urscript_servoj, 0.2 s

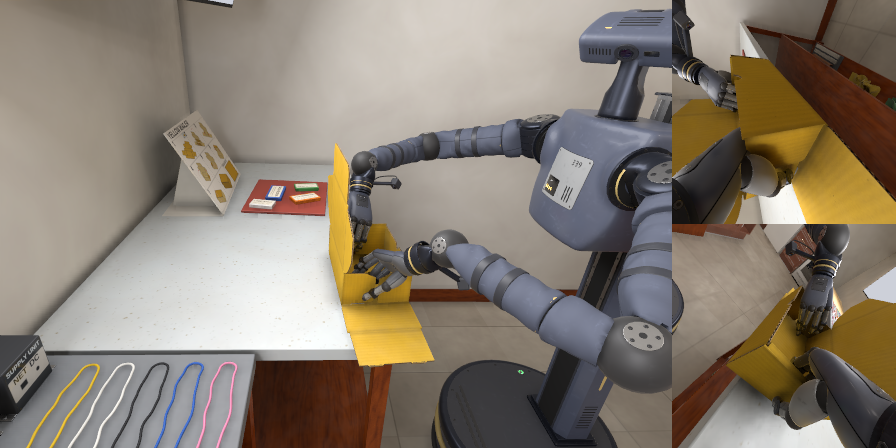R joints 70 39 -77 86 99 -57 -62, 579 -104 833, 25 3 -97, -8 100 1, 18, tips 16 33 123, 20 67 125, 4 66 125, -13 66 121, -28 67 109. L joints 53 47 -69 113 40 -47 -29, 568 118 825, 67 16 -72, -14 99 8, 12, tips 13 -40 124, 21 -82 129, 8 -52 123, -12 -65 121, -28 -75 109. Torso joints 616. Base. Camera 685 814 1326, -5 -90 -43, -100 4 4
servoj([1.2282, 0.6859, -1.3382, 1.5037, 1.7251, -0.9868, -1.0768]) # right
rq_move(206) # right
set_thumb([0.016, 0.033, 0.123]) # right
set_index([0.020, 0.067, 0.125]) # right
set_middle([0.004, 0.066, 0.125]) # right
set_ring([-0.013, 0.066, 0.121]) # right
set_little([-0.028, 0.067, 0.109]) # right
servoj([0.9257, 0.8158, -1.2020, 1.9648, 0.6900, -0.8175, -0.4975]) # left
rq_move(222) # left
set_thumb([0.013, -0.040, 0.124]) # left
set_index([0.021, -0.082, 0.129]) # left
set_middle([0.008, -0.052, 0.123]) # left
set_ring([-0.012, -0.065, 0.121]) # left
set_little([-0.028, -0.075, 0.109]) # left
set_torso([0.616])
set_base([0.000, 0.000, 0.0000])

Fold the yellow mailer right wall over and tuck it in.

servoj([1.2292, 0.6845, -1.3381, 1.5029, 1.7253, -0.9871, -1.0757]) # right
rq_move(255) # right
set_thumb([0.017, 0.042, 0.120]) # right
set_index([0.020, 0.061, 0.124]) # right
set_middle([0.004, 0.061, 0.124]) # right
set_ring([-0.013, 0.065, 0.121]) # right
set_little([-0.028, 0.065, 0.109]) # right
servoj([0.9135, 0.8174, -1.2000, 1.9672, 0.6634, -0.8011, -0.4957]) # left
rq_move(255) # left
set_thumb([0.017, -0.057, 0.117]) # left
set_index([0.020, -0.087, 0.129]) # left
set_middle([0.005, -0.041, 0.116]) # left
set_little([-0.028, -0.076, 0.109]) # left
set_base([0.000, 0.000, -0.0003])
